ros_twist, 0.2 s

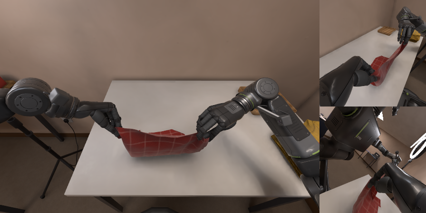R 334 -147 971, -24 50 -83, -43 71 55, 0, tips 9 59 117, 20 37 120, 4 67 125, -13 52 122, -27 54 109. L 351 134 985, -34 -42 -84, -84 54 7, 0, tips 15 -42 125, 21 -52 126, 4 -48 126, -12 -47 122, -27 -49 109. Base. Head 0 42. Camera 110 0 1348, 69 0 -72, 0 -100 0

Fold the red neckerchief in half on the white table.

right_twist: {linear: {x: 0.027, y: 0.004, z: 0.082}, angular: {x: -0.04, y: -0.04, z: -0.06}}
right_gripper: {position: 0.000}
right_thumb: {thumb_x: 0.000, thumb_y: 0.000, thumb_z: 0.000}
right_index: {index_x: 0.000, index_y: 0.000, index_z: 0.000}
right_middle: {middle_x: 0.000, middle_y: 0.000, middle_z: 0.000}
right_ring: {ring_x: 0.000, ring_y: 0.000, ring_z: 0.000}
right_little: {little_x: 0.000, little_y: 0.000, little_z: 0.000}
left_twist: {linear: {x: 0.080, y: -0.001, z: 0.085}, angular: {x: 0.10, y: -0.18, z: -0.03}}
left_gripper: {position: 0.000}
left_thumb: {thumb_x: 0.000, thumb_y: 0.000, thumb_z: 0.000}
left_index: {index_x: 0.000, index_y: 0.000, index_z: 0.000}
left_middle: {middle_x: 0.000, middle_y: 0.000, middle_z: 0.000}
left_ring: {ring_x: 0.000, ring_y: 0.000, ring_z: 0.000}
left_little: {little_x: 0.000, little_y: 0.000, little_z: 0.000}
cmd_vel: {linear: {x: 0.000, y: 0.000}, angular: {z: 0.00}}
head: {pan: 0.00, tilt: 0.00}
